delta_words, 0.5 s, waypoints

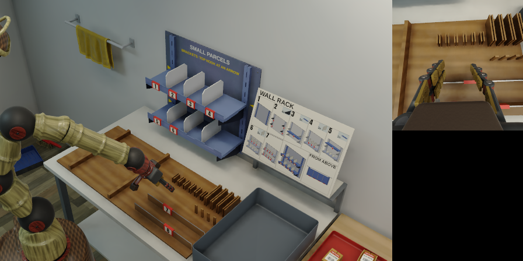R -119 1295 1353, 35 84 41, 75 1 -66, 61. Camera 1425, 0 60 80, 100 -1 0

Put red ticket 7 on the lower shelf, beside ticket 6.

R right 2 down 41 near 61 tipaway 0 close 1
